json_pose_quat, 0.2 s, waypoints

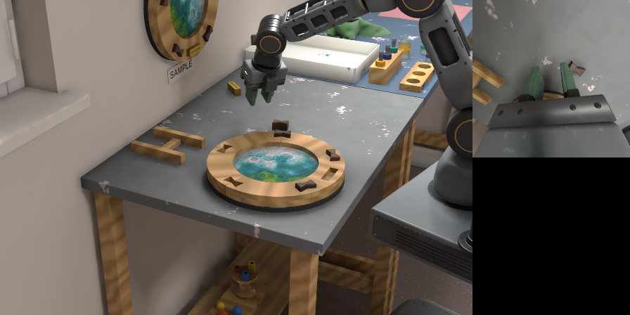R 551 143 93, 34 -15 -93, -40 -92 0, 32. Base. Camera -475 1318 749, 60 -64 -47, -73 -68 -1
{"arm": {"position": [0.551, 0.143, 0.093], "rotation": [0.038, 0.962, -0.199, 0.186], "gripper": 0.032}, "base": [0.000, 0.000, 0.000]}

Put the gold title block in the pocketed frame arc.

{"arm": {"position": [0.599, 0.112, 0.092], "rotation": [0.041, 0.959, -0.202, 0.195]}}
